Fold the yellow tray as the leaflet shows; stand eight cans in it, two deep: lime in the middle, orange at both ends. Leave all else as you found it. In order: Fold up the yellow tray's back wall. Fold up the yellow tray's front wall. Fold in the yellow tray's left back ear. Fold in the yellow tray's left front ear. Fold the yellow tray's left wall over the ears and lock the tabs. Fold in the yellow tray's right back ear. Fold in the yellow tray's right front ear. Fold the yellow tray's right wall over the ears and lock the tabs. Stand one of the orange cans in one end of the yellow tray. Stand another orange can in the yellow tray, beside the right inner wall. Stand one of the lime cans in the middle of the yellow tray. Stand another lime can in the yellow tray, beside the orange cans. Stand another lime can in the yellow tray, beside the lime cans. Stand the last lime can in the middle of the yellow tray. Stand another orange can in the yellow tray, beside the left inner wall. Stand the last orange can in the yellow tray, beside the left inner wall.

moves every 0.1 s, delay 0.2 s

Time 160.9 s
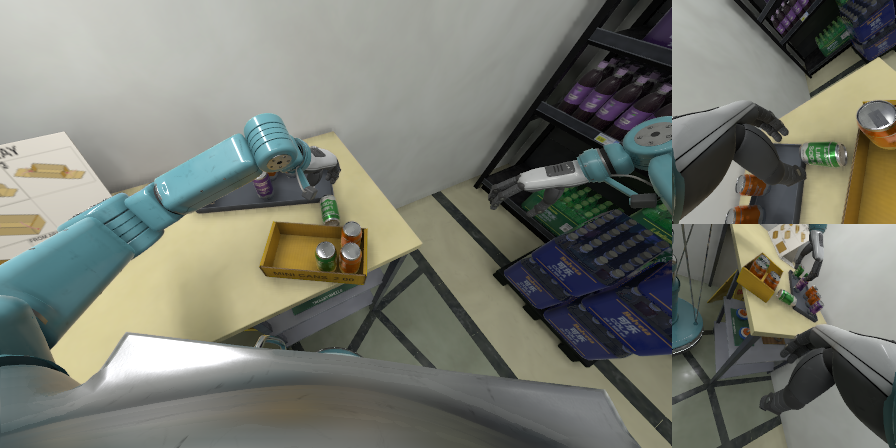C555 R607604340500600500406500534067t515506625i521588626m504588625e621560266 L490601354493599513432504427062t515491625i521415625m504415626e412572302

L503512502508515506500
L503512502508515505500
L503512502508515505500
L503512501508516505500
L503512501508516506500
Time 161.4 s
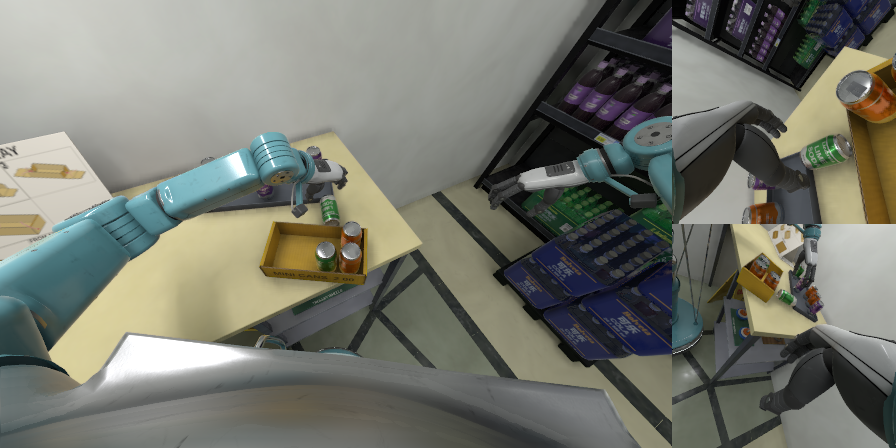C555 R607604340500600500406500534067t515506625i521588626m504588625e621560265 L492607355489595530414506450073t515497625i521410625m504409625e410572301

L503512502508515506500
L503514502507514505500
L502516501506512504500
L501519501503507502500
L501520500501503501500
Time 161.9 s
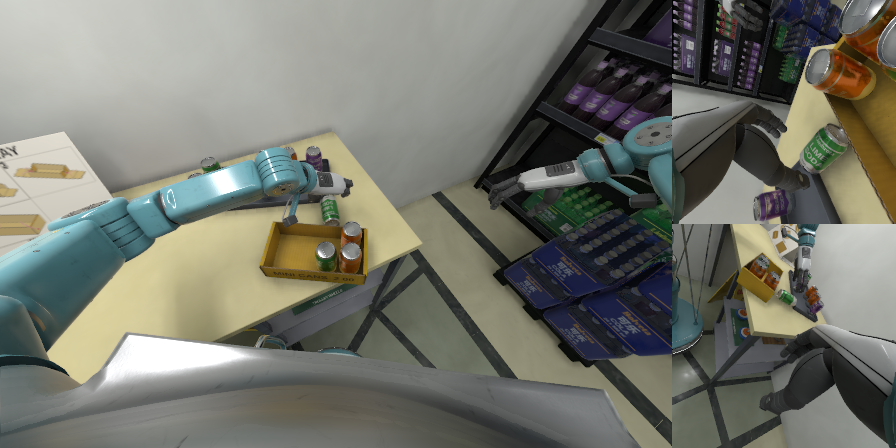C555 R607604340500600500406500534067t515506625i521588626m504588625e621560266 L494613357490588546403501476073t515498625i521410625m504409625e409571301

L501513500
L500505500
hold
L500500500
hold
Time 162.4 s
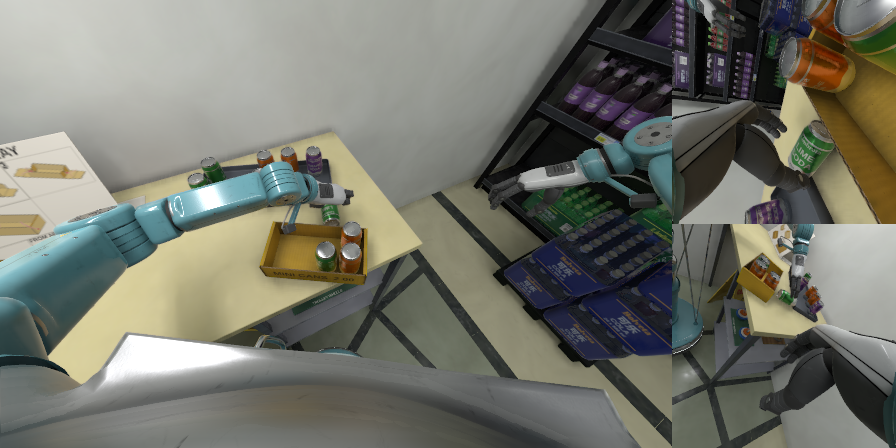C555 R607604340500600500406500534067t515506625i521588626m504588625e621560266 L494620357491587549401500483073t515498625i521410625m504409625e410574300

hold
hold
L501500500
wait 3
L500507500
L500514500
L500519500
L500519500
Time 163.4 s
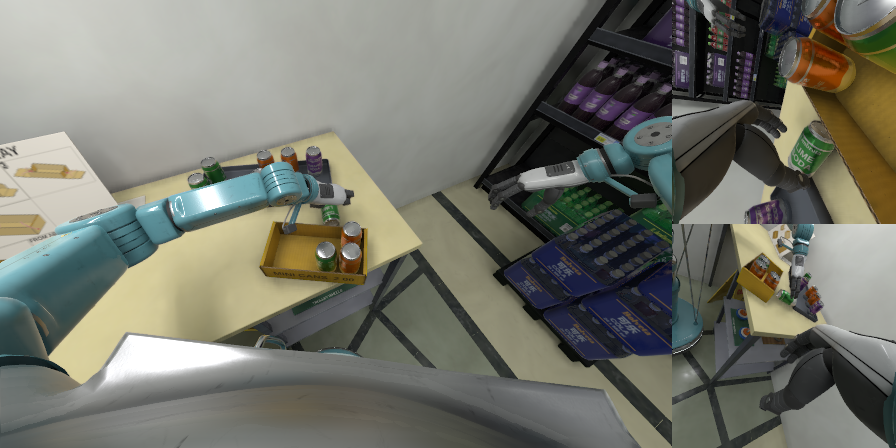C555 R607604340500600500406500534067t515506625i521588626m504588625e621560266 L494621357491587549402500483073t515498625i521410625m504409625e410574300

L500518500
L500516500
L500510499
hold
L500500500
